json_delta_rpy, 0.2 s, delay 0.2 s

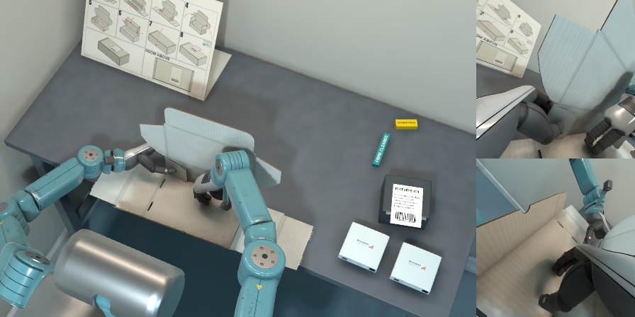R 562 94 826, 10 -26 -96, -12 96 -27, 50, tips 15 14 125, 21 79 125, 4 79 125. L 583 240 846, 4 -95 -30, -100 -4 -1, 3, tips 15 -42 120, 21 -60 123, 4 -60 122. Base. Camera -143 -414 2454, 44 28 -85, 51 -86 -1

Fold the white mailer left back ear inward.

{"right": {"grip": 0.64}, "left": {"position": {"x": -0.7, "y": 2.2, "z": 0.8}, "rotation": {"roll": 1.5, "pitch": -6.0, "yaw": 3.1}, "grip": 0.00, "thumb": {"thumb_x": 0.1, "thumb_y": -2.4, "thumb_z": -0.4}, "index": {"index_x": 0.3, "index_y": 1.6, "index_z": -0.3}, "middle": {"middle_x": -0.1, "middle_y": 1.4, "middle_z": 0.3}}}
